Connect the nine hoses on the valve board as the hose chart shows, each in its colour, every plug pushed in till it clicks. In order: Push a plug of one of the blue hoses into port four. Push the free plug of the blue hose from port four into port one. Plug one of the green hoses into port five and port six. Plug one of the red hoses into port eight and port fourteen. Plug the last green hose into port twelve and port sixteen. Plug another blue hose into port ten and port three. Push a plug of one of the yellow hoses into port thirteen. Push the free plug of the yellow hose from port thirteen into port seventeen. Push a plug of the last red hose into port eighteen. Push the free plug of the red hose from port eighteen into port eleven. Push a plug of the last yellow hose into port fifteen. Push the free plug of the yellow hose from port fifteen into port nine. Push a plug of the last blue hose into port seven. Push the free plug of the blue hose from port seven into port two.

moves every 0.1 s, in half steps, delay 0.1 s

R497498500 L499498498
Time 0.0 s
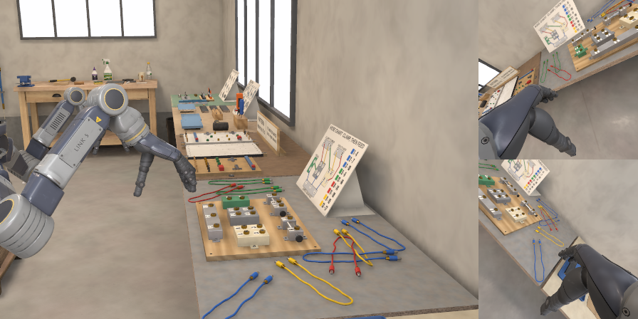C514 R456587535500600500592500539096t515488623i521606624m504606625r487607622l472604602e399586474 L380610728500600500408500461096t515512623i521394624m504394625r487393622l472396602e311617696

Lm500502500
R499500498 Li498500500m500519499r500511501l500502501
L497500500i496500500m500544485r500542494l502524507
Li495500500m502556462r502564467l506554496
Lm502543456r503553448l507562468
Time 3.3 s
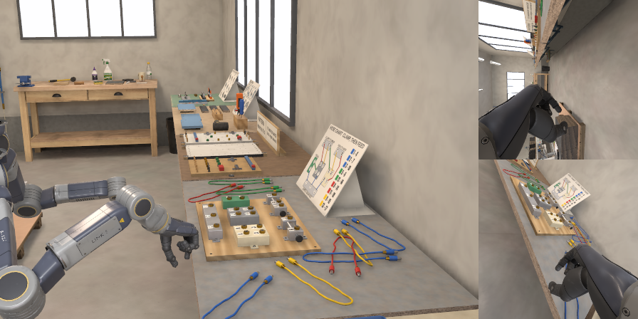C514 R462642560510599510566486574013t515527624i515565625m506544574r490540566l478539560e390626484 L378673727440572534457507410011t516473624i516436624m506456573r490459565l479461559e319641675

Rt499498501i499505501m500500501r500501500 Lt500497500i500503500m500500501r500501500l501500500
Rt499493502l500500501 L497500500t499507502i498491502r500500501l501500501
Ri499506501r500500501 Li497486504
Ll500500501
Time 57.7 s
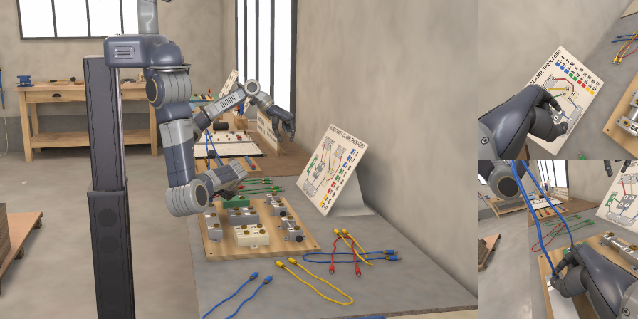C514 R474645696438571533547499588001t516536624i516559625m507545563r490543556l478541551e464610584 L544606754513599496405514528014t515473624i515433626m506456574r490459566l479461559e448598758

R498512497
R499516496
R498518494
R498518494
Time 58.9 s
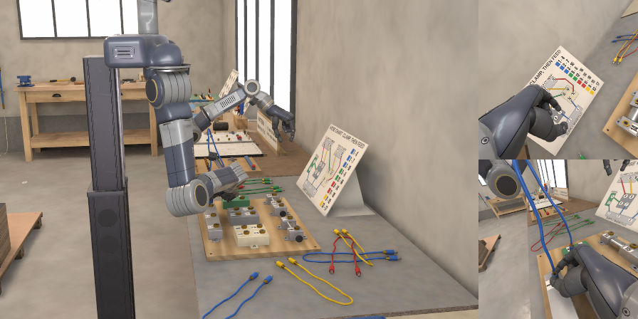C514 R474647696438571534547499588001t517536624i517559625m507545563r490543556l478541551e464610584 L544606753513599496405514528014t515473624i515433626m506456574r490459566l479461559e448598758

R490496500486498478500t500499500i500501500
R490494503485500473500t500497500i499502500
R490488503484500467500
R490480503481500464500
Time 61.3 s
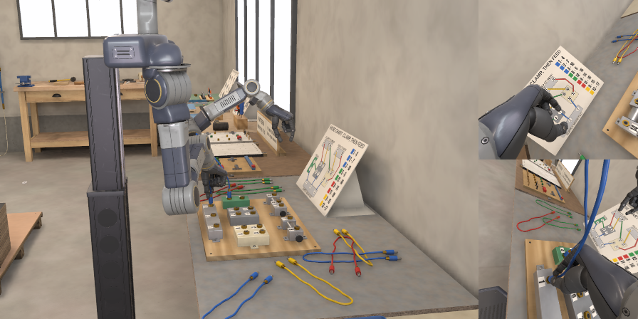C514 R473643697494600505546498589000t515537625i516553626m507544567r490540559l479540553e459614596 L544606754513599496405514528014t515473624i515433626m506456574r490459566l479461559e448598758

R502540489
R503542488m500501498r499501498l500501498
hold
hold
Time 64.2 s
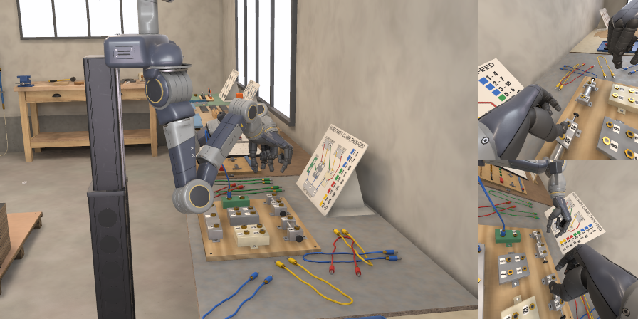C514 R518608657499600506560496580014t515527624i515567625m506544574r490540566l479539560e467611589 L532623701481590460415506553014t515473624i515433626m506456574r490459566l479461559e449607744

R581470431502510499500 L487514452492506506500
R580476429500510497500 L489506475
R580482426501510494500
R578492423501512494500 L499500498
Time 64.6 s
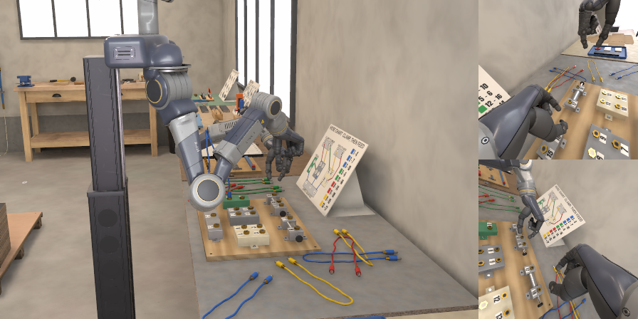C514 R536602641501600508565493575014t515527624i515567625m506544574r490540566l479539560e477605580 L530626691476587456417505556014t515473624i515433626m506456574r490459566l479461559e449608740

R571506418501516494500
R554528418501518494500e472504488
R532548422501522494500e449520505
R514562428501522492500e433534527
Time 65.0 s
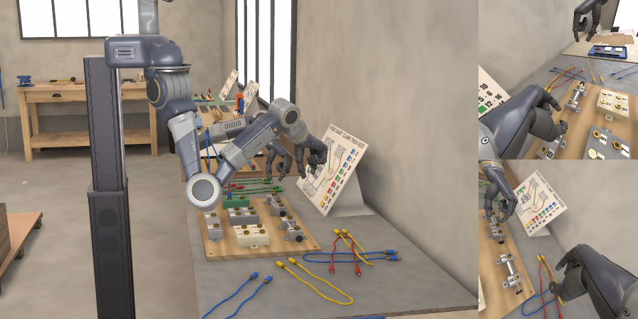C514 R551605623506599508574490567014t515527624i515567625m506544574r490540566l479539560e476603576 L530626691476587456417505556014t515473624i515433626m506456574r490459566l479461559e449608740

R503570436501520492500e428536543
R499558451501516494500e446526537
R501536467500510497500e472512523
R503516480499506498500 L498500501
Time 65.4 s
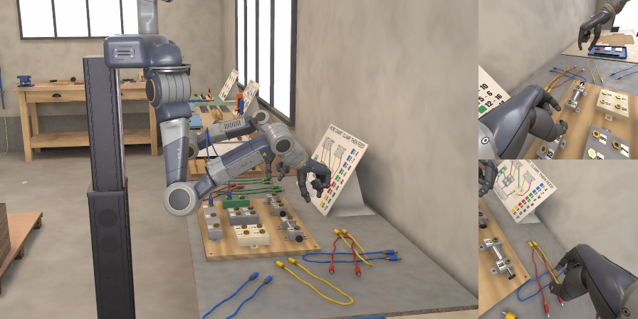C514 R552619611511599509582486556014t515527624i515567625m506544574r490540566l479539560e461610583 L530626691476587456417505556014t515473624i515433626m506456574r490459566l479461559e449608740

R501504492
hold
hold
hold
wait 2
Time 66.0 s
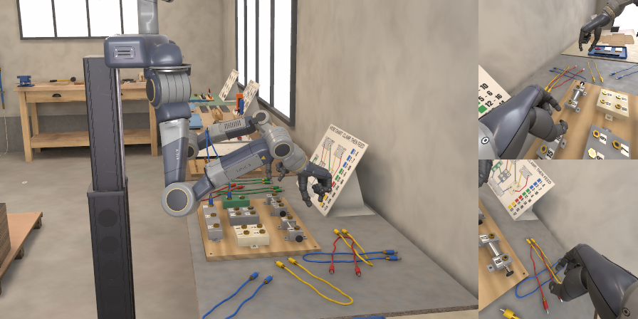C514 R553620609512599508583486554014t515527624i515567625m506544574r490540566l479539560e460611585 L530626692476587456417505556014t515473624i515433626m506456574r490459566l479461559e449608740

R498498504 L498500501
hold
hold
hold
B500501500
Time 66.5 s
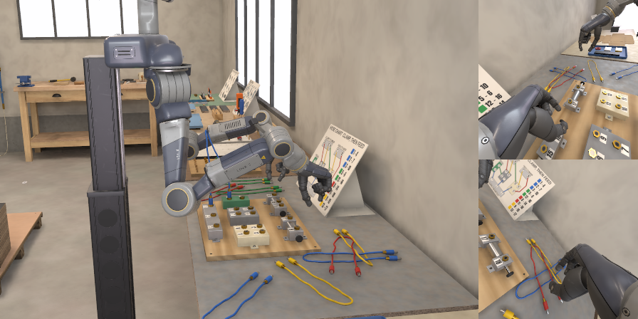C514 R553620609512599508583486554014t515527624i515567625m506544574r490540566l479539560e460611585 L530627692476587456417505556014t515473624i515433626m506456574r490459566l479461559e449608740

B498508500
B496518500
L495498506 B494530500
L494498512497500500500 B492540500
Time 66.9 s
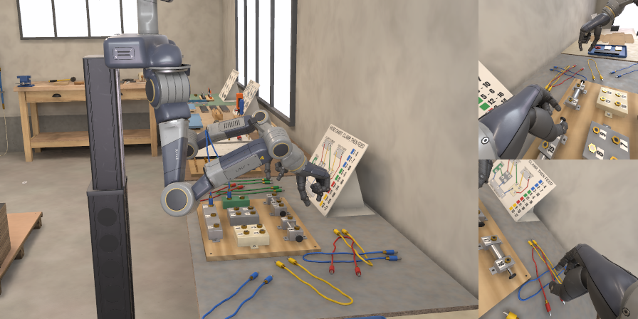C514 R551620613512599509583485554014t515527624i515567625m506544574r490540566l479539560e459611588 L529627695476587457417505556014t515473624i515433626m506456574r490459566l479461559e448608743

B490548501
B488555501
R497500500 B487560500
B487562500
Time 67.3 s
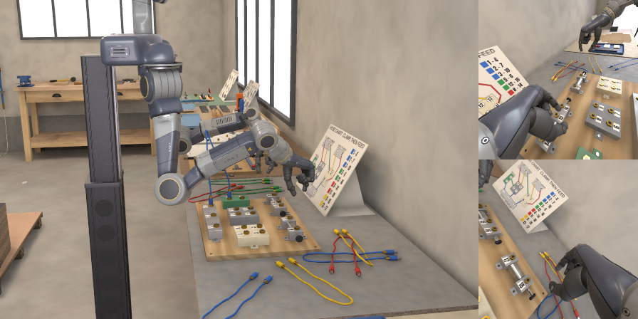C514 R543620636512599508582486555014t515527624i515567625m506544574r490540566l479539560e452611608 L520627719476586456417506555014t515473624i515433626m506456574r490459566l479461559e440608763

B487562500
L497500500 B487561500
B488558501
B489552501
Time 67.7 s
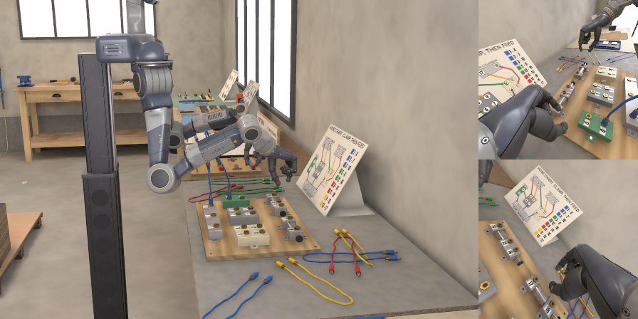C514 R533620663512599508583486555014t515527624i515567625m506544574r490540566l479539560e441611635 L510627745476586456417506556014t515473624i515433626m506456574r490459566l479461559e430608790

B491545500
B493536500
B495525500
B497514500
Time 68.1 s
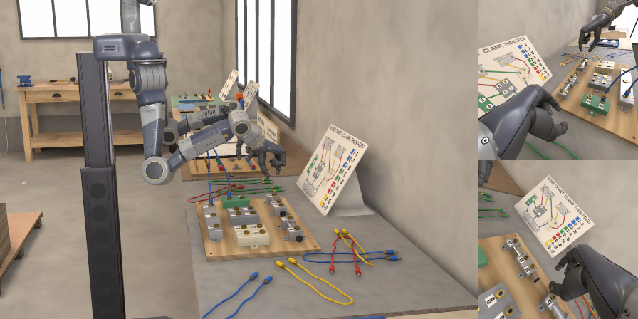C514 R527620682512599508582486555014t515527624i515567625m506544574r490540566l479539560e434611654 L503627764476586455417506555014t515473624i515433626m506456574r490459566l479461559e423608809

hold
hold
hold
hold
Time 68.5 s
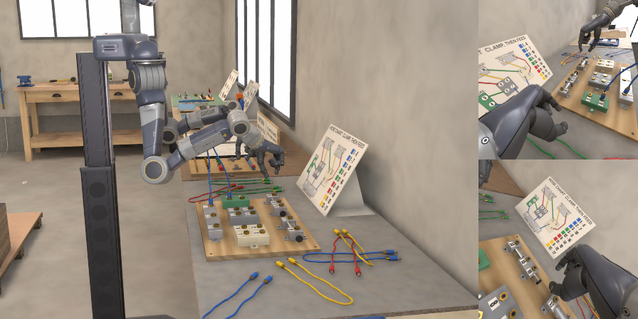C514 R526620682512599508583486555014t515527624i515567625m506544574r490540566l479539560e433611658 L503627764476587456417505556014t515473624i515433626m506456574r490459566l479461559e422608813

hold
R497496502 L496482501
R499496498 L496460495497502502500
R502498496 L497432485495504504500
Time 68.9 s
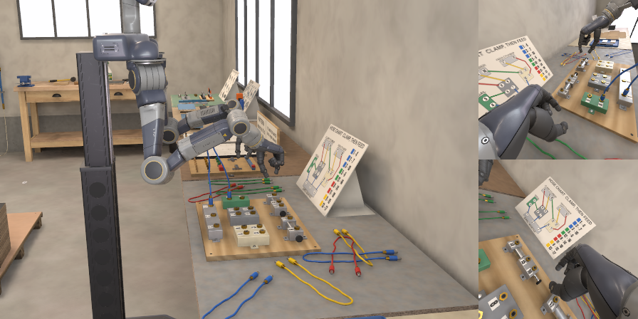C514 R526620682512599508582486555014t515527624i515567625m506544574r490540566l479539560e433611658 L503624764476586455417506556014t515473624i515433626m506456574r490459566l479461559e422608813

R502500496 L495410476495506506500
L492398469493508508500
L492392462492508509500e562460531
L490392455492506509500e566456526
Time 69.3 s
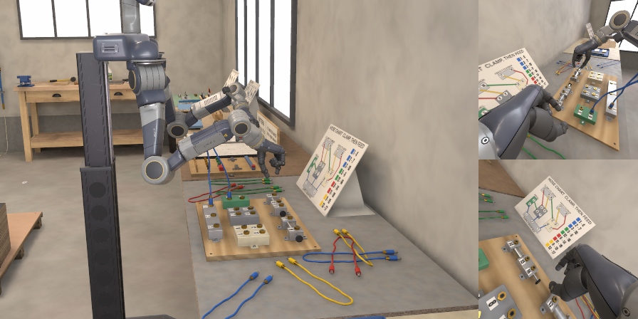C514 R527620682512599508582486555014t515527624i515567625m506544574r490540566l479539560e434611657 L502604759470583453420504559014t515473624i515433626m506456574r490459566l479461559e431603818

L489396451492506509500e566456516
R497498500498500501500 L487404442490508510500e567456503
L486416433490508510500e564460493
L484446425488508511500e552474479
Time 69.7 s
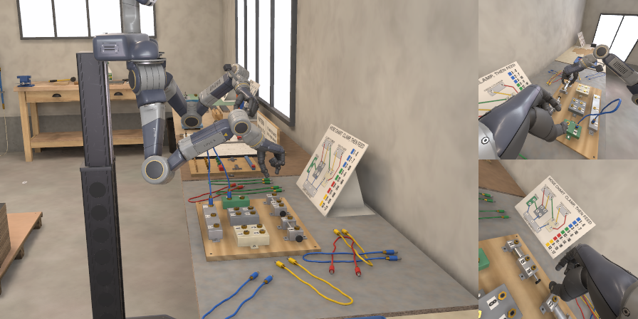C514 R527619682511599507583486555014t515527624i515567625m506544574r490540566l479539560e434610657 L499581747461577450423502564014t515473624i515433626m506456574r490459566l479461559e446593822

L484482420487510512500
L484530427488510511500
L487572442491508512500
L490598460493506508500
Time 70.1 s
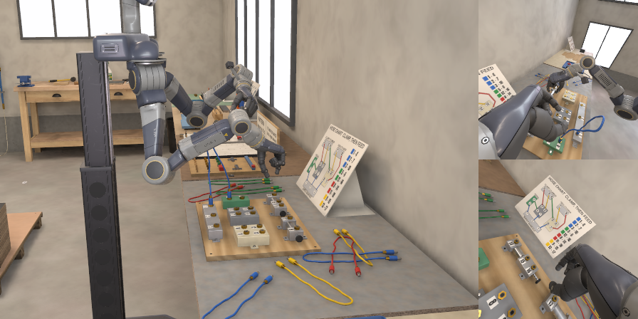C514 R527620682511599507583487555014t515527624i515567625m506544574r490540566l479539560e434610657 L496582730451569447428501569014t515473624i515433626m506456574r490459566l479461559e454592816

L493610473494504505500
L494614482496502505500e456538480
L496616488498502504500e461530484
L498616494e461526481
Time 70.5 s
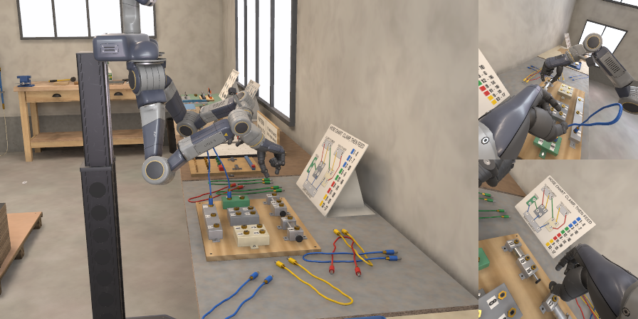C514 R527620682511599507583487555014t515527624i515567625m506544574r490540566l479539560e434610657 L495606724445564447430500571014t515473624i515433626m506456574r490459566l479461559e445601810

L496614495e466522480
L495608496e474518482
L496600498e484512485
L497576500
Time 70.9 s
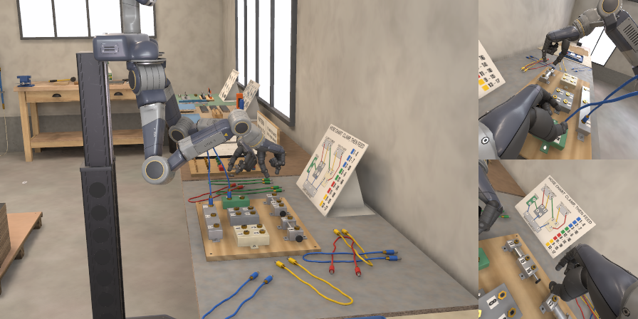C514 R527620682511599507583487555014t515527624i515567625m506544574r490540566l479539560e434610657 L494631723445564446430500572014t515473624i515433626m506456574r490459566l479461559e437606805

L498548501
L498522501
L498506501
hold
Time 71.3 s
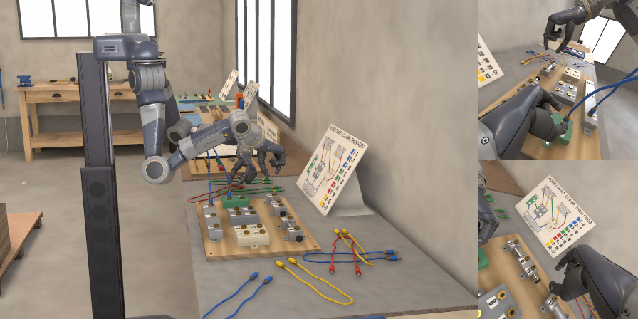C514 R527620682511599507583487555014t515527624i515567625m506544574r490540566l479539560e434610657 L494640723445564446430500572014t515473624i515433626m506456574r490459566l479461559e436607803

hold
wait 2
L496508498
L494520492
L491526487
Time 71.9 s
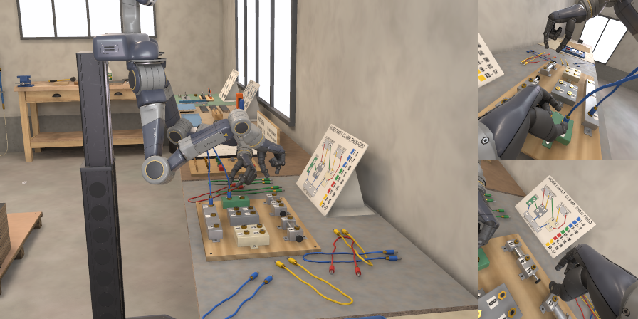C514 R527620682511599507583487555014t515527624i515567625m506544574r490540566l479539560e434610657 L494642722445564446430500571014t515473624i515433626m506456574r490459566l479461559e435608803

L488526487
L486520488
L486510488
L486506488
